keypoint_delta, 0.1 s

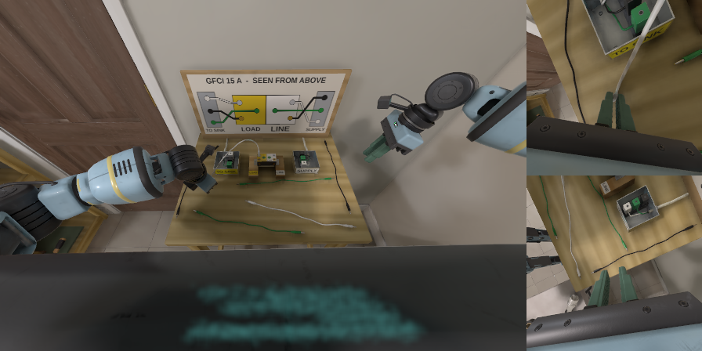R 315 374 367, -33 94 5, 20 1 98, 18. L -210 527 370, -7 94 34, 78 26 -57, 7. Base. Head -1 52. Camera 558, 0 79 61, 100 0 0

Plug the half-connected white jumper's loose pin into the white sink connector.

R500500500 L495492498504496507514500500 B500500500
